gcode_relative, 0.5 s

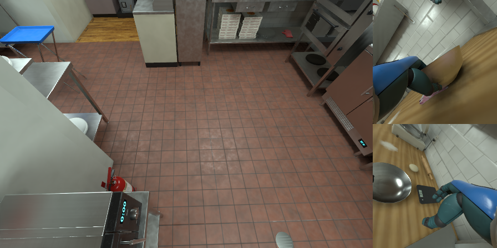R 622 -265 262, 6 7 -100, 70 71 9, 60, tips 15 9 124, 21 84 126, 4 84 125. L 485 -62 45, 60 9 -79, -79 -12 -61, 0, tips 15 -37 124, 21 -48 125, 7 -50 124. Base. Camera -1541 599 838, 2 56 -83, 100 -4 -1

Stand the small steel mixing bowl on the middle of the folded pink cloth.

T1 G91 G1 X0.0 Y0.0 Z0.0 A0.0 B0.0 C0.0 S59.7
T2 G91 G1 X14.2 Y36.0 Z21.6 A0.5 B-4.4 C0.0 S0.0
T2 M100 (thumb) 1.9 0.5 -0.3
T2 M100 (middle) 0.0 -1.2 0.6
